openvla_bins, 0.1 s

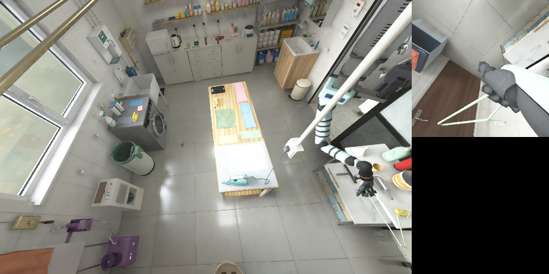R 1155 434 981, 15 85 -50, 32 44 84, 0, tips 54 100 78, 22 53 78, 5 52 81, -12 52 76, -29 49 71. Base. Camera 2382, -14 -52 -84

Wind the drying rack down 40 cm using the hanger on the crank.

128 128 127 128 128 128 0 128 128 128 128 128 128 128 128 128 128 128 128 128 128 128 128 128 128
